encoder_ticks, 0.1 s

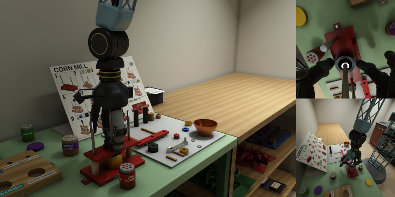R joints 9 60 1 102 -1 17 35, 694 -80 97, 1 1 -100, 75 -67 0, 54, tips 0 -40 175, 30 101 173, 0 37 178, -30 101 173. Torso joints 810. Camera 320 546 431, 37 -89 -28, -92 -38 -1
2147,2734,2064,3207,2033,2246,2446,54,0,-40,175,30,101,173,0,37,178,-30,101,173,810

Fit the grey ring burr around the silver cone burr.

2148,2735,2065,3207,2033,2247,2445,76,0,-52,175,30,117,163,0,49,178,-30,120,161,810
